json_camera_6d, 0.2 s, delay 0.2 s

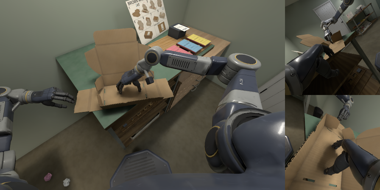R -68 -24 586, -2 57 82, -100 6 -6, 89, tips 15 -5 124, 24 99 125, 6 99 125, -10 41 66, -21 39 59. L -395 45 561, 57 38 73, -80 47 38, 57, tips 15 -11 124, 23 -83 125, 7 -83 125, -10 -40 66, -21 -39 60. Base. Head -14 54. Camera 1299, 0 -58 -81
{"right": {"position": [-0.068, -0.024, 0.586], "rotation": [0.082, 0.818, -0.569, -0.996, 0.056, -0.063], "gripper": 0.089, "thumb": [0.015, -0.005, 0.124], "index": [0.024, 0.099, 0.125], "middle": [0.006, 0.099, 0.125], "ring": [-0.010, 0.041, 0.066], "little": [-0.021, 0.039, 0.059]}, "left": {"position": [-0.395, 0.045, 0.561], "rotation": [0.196, 0.797, -0.572, -0.799, 0.467, 0.377], "gripper": 0.057, "thumb": [0.015, -0.011, 0.124], "index": [0.023, -0.083, 0.125], "middle": [0.007, -0.083, 0.125], "ring": [-0.010, -0.040, 0.066], "little": [-0.021, -0.039, 0.060]}, "base": [0.000, 0.000, 0.000], "head": [-0.251, 0.950]}

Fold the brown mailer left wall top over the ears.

{"right": {"position": [-0.067, -0.013, 0.597], "rotation": [0.085, 0.810, -0.580, -0.996, 0.069, -0.049], "gripper": 0.091, "thumb": [0.018, -0.002, 0.125], "index": [0.023, 0.098, 0.126], "middle": [0.006, 0.110, 0.126], "ring": [-0.010, 0.041, 0.066], "little": [-0.021, 0.039, 0.059]}, "left": {"position": [-0.374, 0.055, 0.583], "rotation": [0.189, 0.799, -0.571, -0.701, 0.517, 0.491], "gripper": 0.058, "thumb": [0.015, -0.011, 0.124], "index": [0.023, -0.083, 0.125], "middle": [0.007, -0.083, 0.125], "ring": [-0.010, -0.040, 0.066], "little": [-0.021, -0.039, 0.060]}, "base": [0.000, 0.000, 0.001], "head": [-0.248, 0.949]}
